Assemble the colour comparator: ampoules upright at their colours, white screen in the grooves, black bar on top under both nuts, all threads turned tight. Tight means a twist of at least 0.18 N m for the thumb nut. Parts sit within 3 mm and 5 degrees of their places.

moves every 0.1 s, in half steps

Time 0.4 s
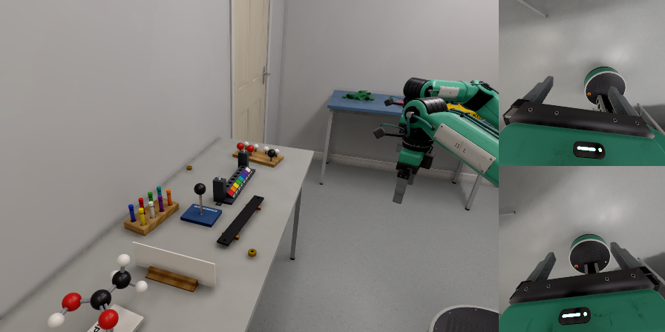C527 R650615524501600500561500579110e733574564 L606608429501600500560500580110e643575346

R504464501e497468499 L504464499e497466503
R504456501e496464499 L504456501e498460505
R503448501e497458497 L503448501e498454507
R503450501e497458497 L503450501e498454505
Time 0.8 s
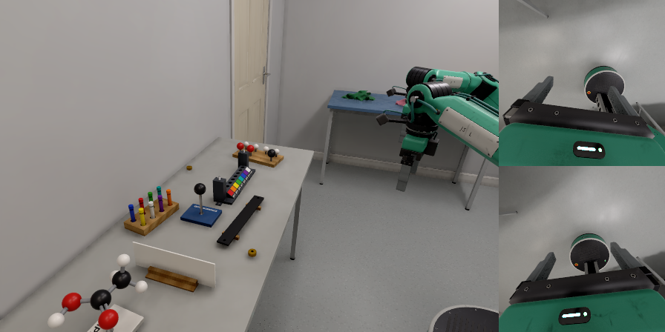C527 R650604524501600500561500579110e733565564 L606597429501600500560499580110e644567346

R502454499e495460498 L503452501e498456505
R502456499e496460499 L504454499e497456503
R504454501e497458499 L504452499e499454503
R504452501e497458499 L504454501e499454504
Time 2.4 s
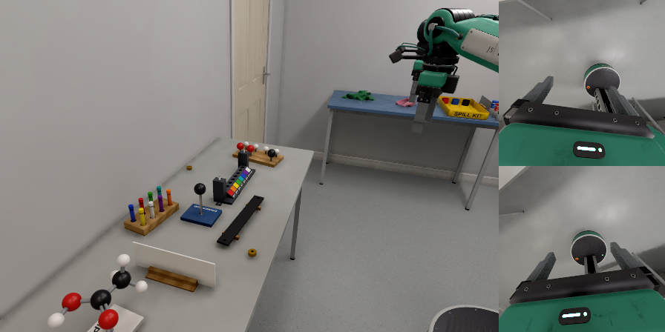C527 R650568524501600500561500579110e733528564 L606560429501600500560500580110e643530346

R504470499e496468501 L504472499e498464501
R503482501e496480501 L504482499e496476501
hold
hold
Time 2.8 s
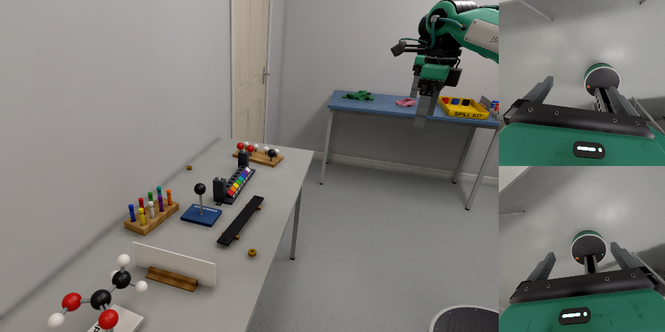C527 R650565524501600500561500579110e733523564 L606558429501600500560500580110e643525346

hold
hold
L504496501
hold
B503501500
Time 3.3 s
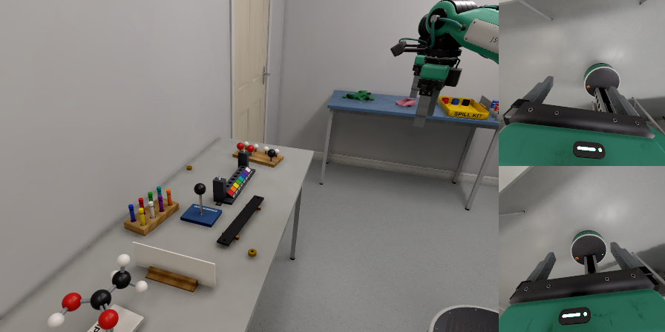C527 R650565524501600500561500579110e733523564 L606558429501600500560500580110e643525346

B508502500
B514503500
B519503500
B524504500
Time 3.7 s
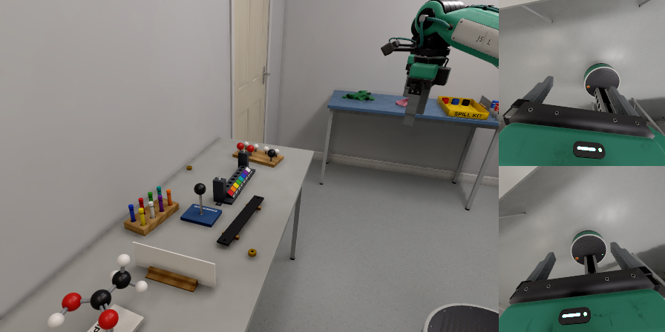C527 R644565527501600500561500579110e728523567 L600558431501600500560499580110e638525348

B529506500
B533507500
B537508500
B541508501
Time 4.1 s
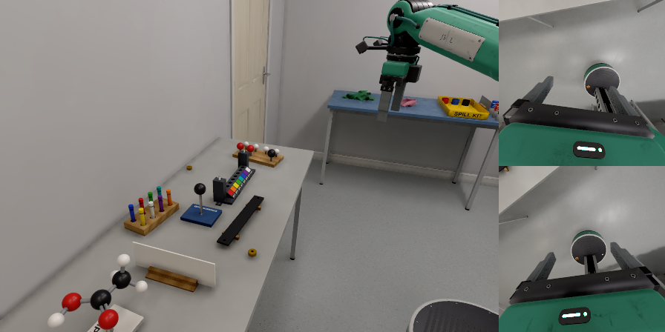C527 R630565533501600500561500579110e715523573 L586558438501600500560500580110e626525355

B546509501
B549510500
B552510500
B554511500
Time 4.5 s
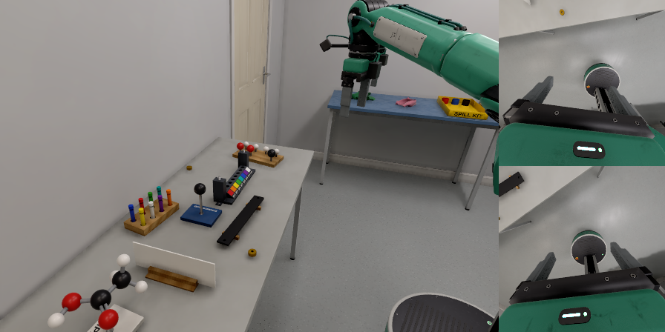C527 R610565543501600500561500580110e696523582 L566558448501600500560500580110e607525364

B556511501
B558512500
B560512500
B561512500
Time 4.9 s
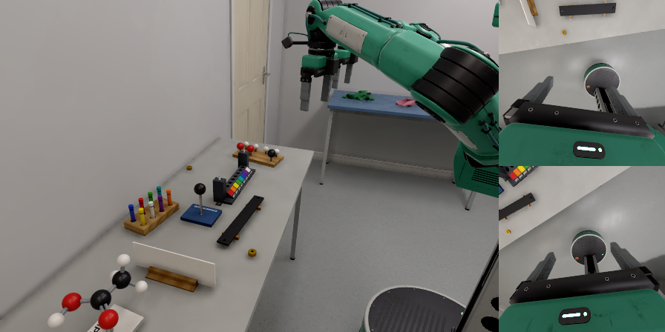C527 R590564552501600500561500580110e673523593 L547558457500600500560500580110e584525375

B561512501
B561512501
B561512500
B560512500
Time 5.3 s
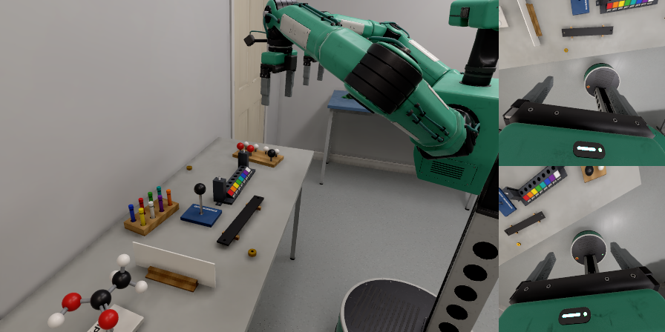C527 R563565565501600500560500580110e648523605 L519558470501600500560500580110e560525386

B558512500
B556511500
B554511500
B552511501
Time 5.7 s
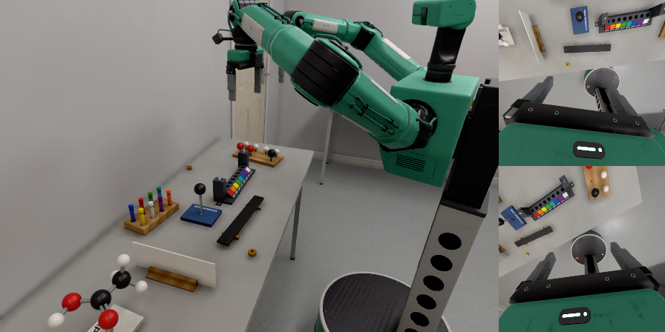C527 R541565576501600500560500580110e626523616 L497558481501600500560500580110e538525397

B549510501
R504498499 B545509500
B541508500
B538507500
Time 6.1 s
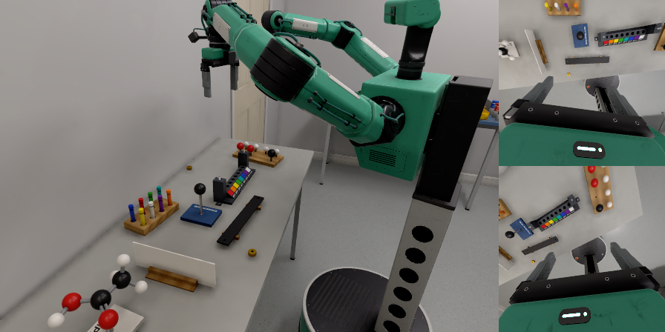C527 R523565584501600500560500580110e608523624 L479558489501600500560500580110e519525405

B533506500
B529506500
B524505500
B519504500
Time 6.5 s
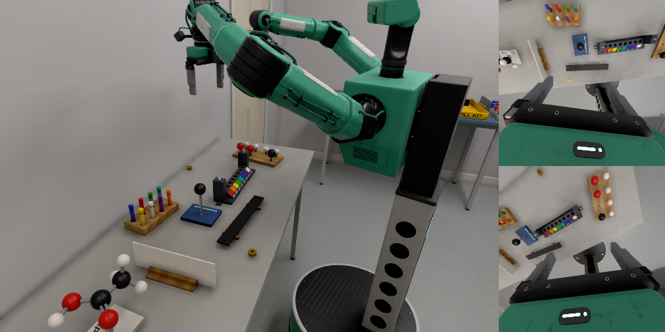C527 R512565590501600500560500580110e596523630 L468558494501600500560499580110e508525411

B513503500
B508502500
hold
hold
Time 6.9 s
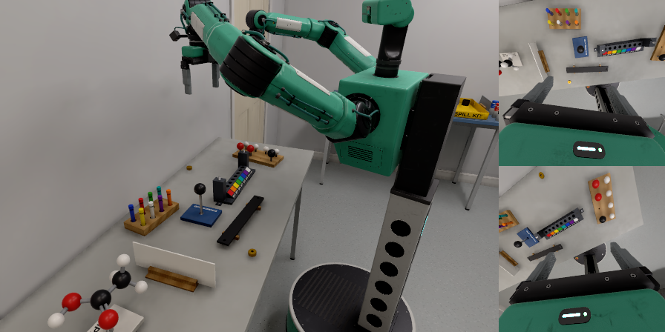C527 R509565591501600500560500580110e592523632 L466558495501600500560500580110e504525413

hold
hold
hold
R521500487 L487524500500510500460e482526502
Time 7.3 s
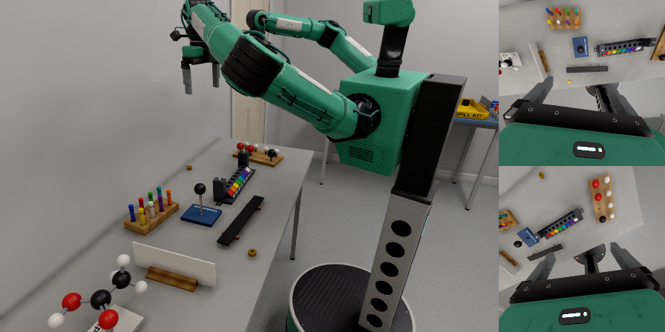C527 R510565590501600500560500580110e592523632 L466558495500600500561500580110e504525413

R545498470 L475552496500520500460e468556498
R565496454 L461580490500530500460e467566497
R576498444 L449596488500538500460e474556498
R568498451 L444606490501542502472e479546501
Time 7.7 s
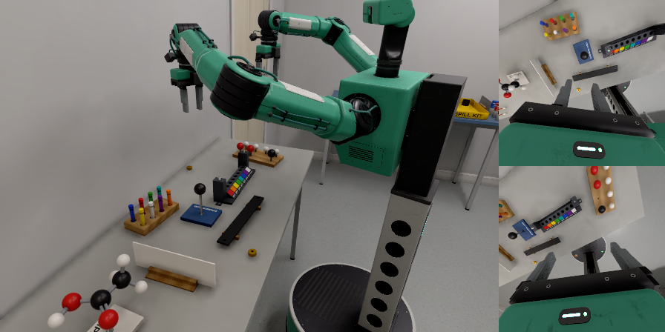C527 R523565580500600500560500580110e598520634 L456576493501600500578499563032e498537412

R550498466 L444608492501542502500
R528498484 L444608492501542502500e477548508
L442606490500542500500
L442606490500542500500e477546514
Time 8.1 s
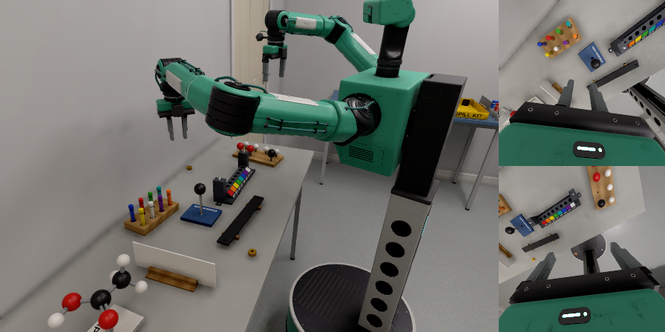C527 R528564577501600500560500580110e600519635 L443600491501600500594499535032e494547412

L444606490501542502500e477544519
L446606491501540502500e478534522
L444604492501540502500e478524529
L444604492501542502500
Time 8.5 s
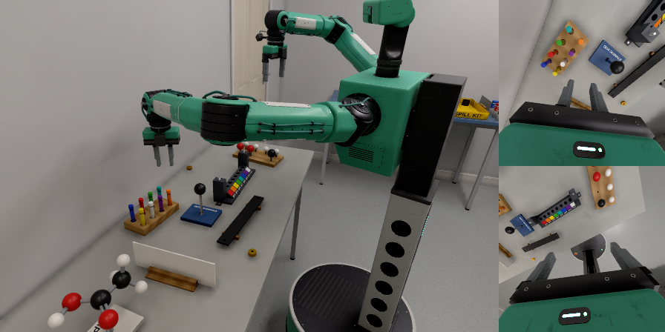C527 R528564577501600500560500580110e600519635 L430624489501600500600499505032e489555416

R503500501 L444606492501542502500
L444606492501542502500
L444600492501540502500e471532552
L456580494501532502500e476524548
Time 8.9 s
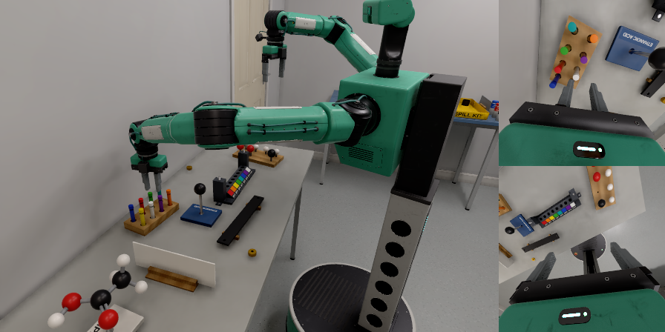C527 R527565577501600500560500580110e600519635 L418647486501600500597499475032e484562425

L472556497501522502500
L487526500501512502500
hold
hold
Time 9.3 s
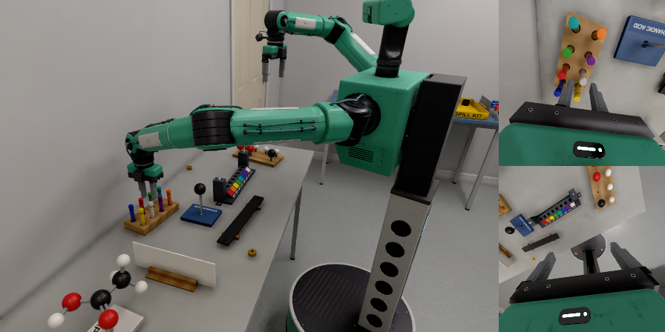C527 R528565577501600500560500580110e600519635 L415652486501600500595499468032e482564429

hold
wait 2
R504498501
R506498500 L504494501
hold
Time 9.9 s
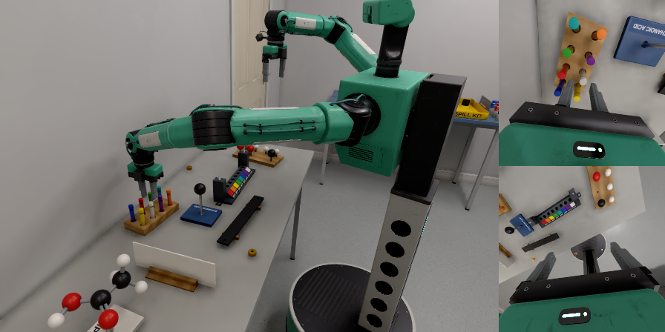C527 R528565577501600500560500580110e600519635 L415652486501600500595500468032e482564429

L504494501
R504498501
hold
L504512501
L506542498
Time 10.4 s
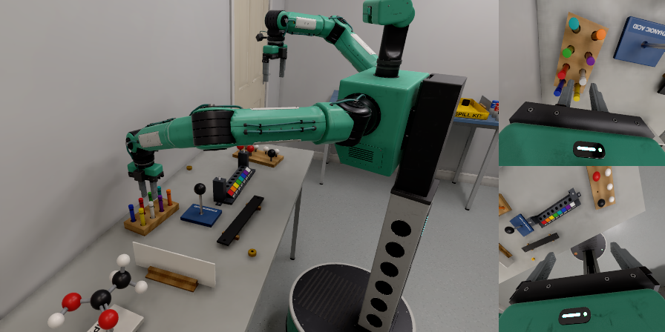C527 R528564577501600500560500580110e600519635 L415653486501600500595500468032e482565429

L505562496
L504562499
L503542501
L504518501
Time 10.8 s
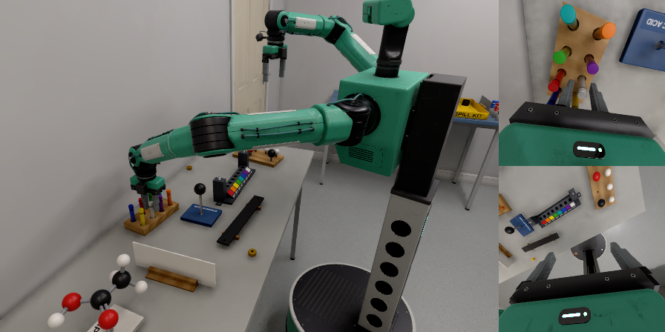C527 R528565577501600500560500580110e600519635 L416665486501600500595499468032e481570431

hold
L504496499
L502496499
L502498499500500500480
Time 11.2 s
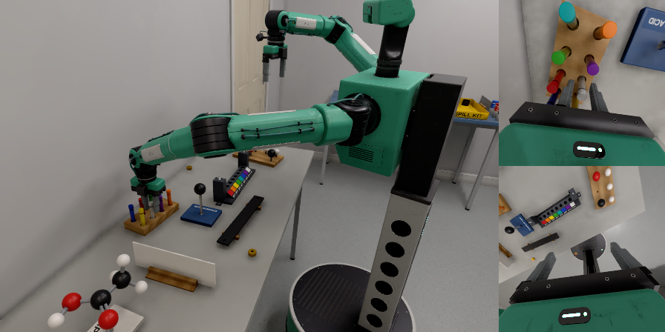C527 R528564577501600500560500580110e600519635 L416666486500600500595500468032e481570431

L503498501
hold
hold
L504482501e498488507
